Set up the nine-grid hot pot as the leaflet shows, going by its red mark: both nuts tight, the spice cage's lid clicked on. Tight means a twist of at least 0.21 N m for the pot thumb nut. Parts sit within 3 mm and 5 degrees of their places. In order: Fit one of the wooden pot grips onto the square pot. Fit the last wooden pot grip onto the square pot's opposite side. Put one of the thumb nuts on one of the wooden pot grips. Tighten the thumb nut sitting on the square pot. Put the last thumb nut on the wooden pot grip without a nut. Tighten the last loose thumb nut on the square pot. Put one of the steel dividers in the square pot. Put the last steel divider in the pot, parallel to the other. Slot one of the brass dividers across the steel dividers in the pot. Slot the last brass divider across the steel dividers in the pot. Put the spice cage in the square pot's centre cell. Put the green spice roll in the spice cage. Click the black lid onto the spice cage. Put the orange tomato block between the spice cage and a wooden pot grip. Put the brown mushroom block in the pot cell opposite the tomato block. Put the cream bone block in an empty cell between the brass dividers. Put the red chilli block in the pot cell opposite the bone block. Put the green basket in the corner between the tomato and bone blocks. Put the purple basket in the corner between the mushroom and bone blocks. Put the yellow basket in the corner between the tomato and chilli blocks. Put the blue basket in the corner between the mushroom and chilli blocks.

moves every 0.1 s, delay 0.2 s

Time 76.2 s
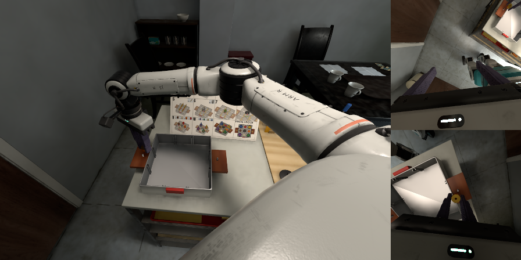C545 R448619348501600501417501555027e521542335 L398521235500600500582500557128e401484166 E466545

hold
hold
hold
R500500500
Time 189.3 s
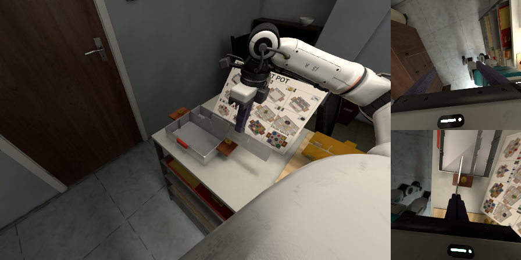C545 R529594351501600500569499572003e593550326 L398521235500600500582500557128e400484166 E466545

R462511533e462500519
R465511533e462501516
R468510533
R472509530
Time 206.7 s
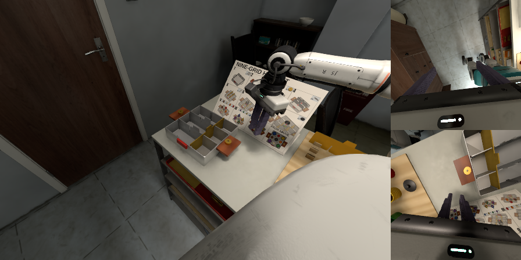C545 R557607360500600501473499596024e612533309 L398521235500600500582500557128e400484166 E466545

R550496489499516500500
R550495491500516500500e507478470
R550495492500516500500e506484472
R551496493500516499500
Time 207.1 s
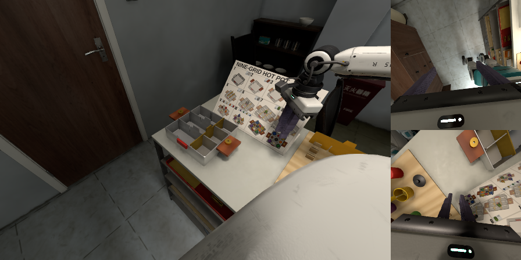C545 R582604354500600500502500600024e619515291 L398521235500600500582500557128e400484166 E466545

R551496495500517499500
R551497496499517500500
R551500497499516500500
R550503499500516499500
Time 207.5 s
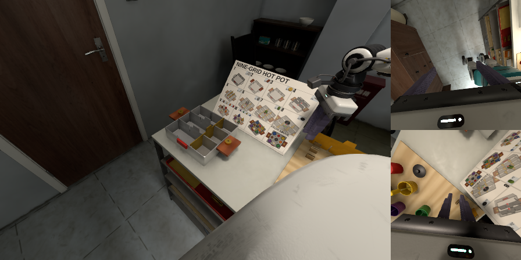C545 R602603352500600500524500597024e620510283 L398521235500600500582500557128e400484166 E466545

R549506500500516499500
R549508501500515499500
R548509503500515499500
R547510504500515499500
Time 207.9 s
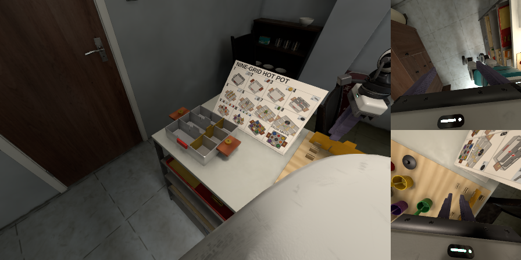C545 R627604351499600499551501586024e621511282 L398521235500600500582500557128e400484166 E466545

R542510504500513499500
R536510504501511499500
R525508503501508499500
R515505502500505499500
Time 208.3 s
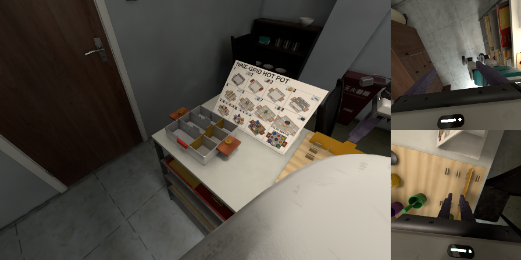C545 R647609352499600499568501573024e621517288 L398521235500600500582500557128e400484166 E466545

R507503501
hold
R501500500
hold
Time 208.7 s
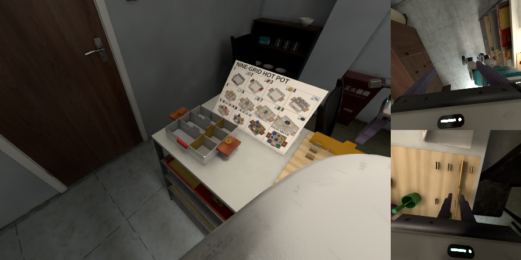C545 R652611353500600500572501569024e621519290 L398521235500600500582500557128e400484166 E466545

R500500500
hold
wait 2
R500507504500499500500
R500516508500498501500
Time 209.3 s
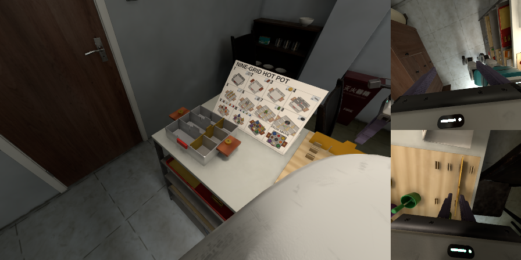C545 R653611353500600500572500569024e621519290 L398521235500600500582500557128e400484166 E466545

R500524508500498501500
R500526505
R500520502
R500511500
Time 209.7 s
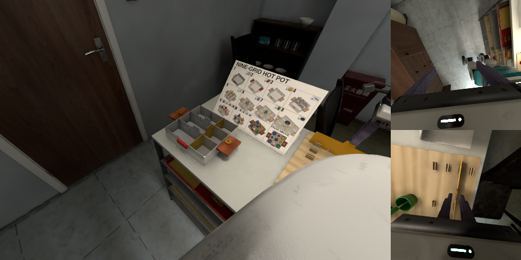C545 R653619356499600499571501571024e620525295 L398521235500600500582500557128e400484166 E466545

R500505500
hold
hold
R500499499500499500476
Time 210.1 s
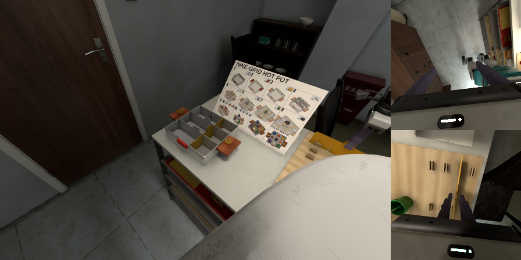C545 R653623356499600500571501571024e619526296 L398521235500600500582500557128e400484166 E466545

hold
R500500500
hold
hold
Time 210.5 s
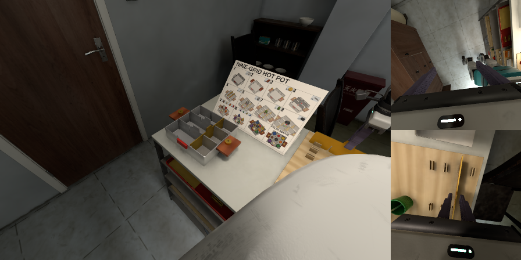C545 R653623356499600500570501571007e619526296 L398521235500600500582500557128e400484166 E466545

hold
hold
R500501500500500500500
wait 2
Re502505496
hold
Re503508494
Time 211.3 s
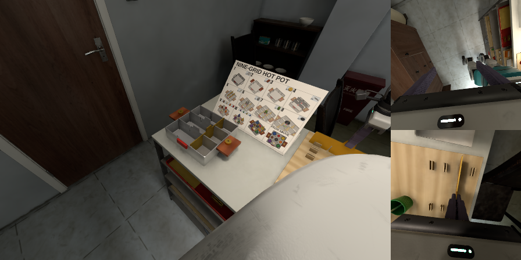C545 R653623356499600500570500571003e620527295 L398521235500600500582500557128e400484166 E466545

hold
Re503509496
hold
Re503510496
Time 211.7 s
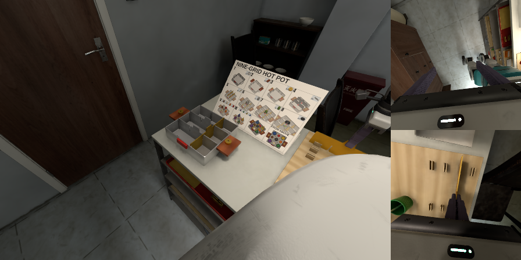C545 R653623356499600500570500571003e621530293 L398521235500600500582500557128e400484166 E466545

R500500500
R500498500e502506496
R500495500
R500486500
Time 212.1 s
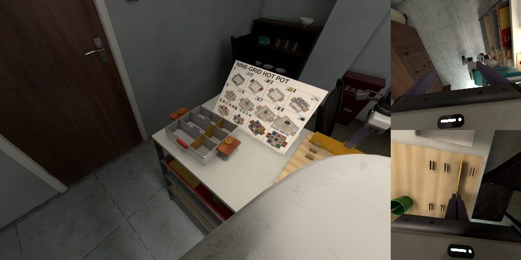C545 R653623356499600500570501571003e622533292 L398521235500600500582500557128e400484166 E466545

R500477499
R499466499
R499457500
R496453498500501500500
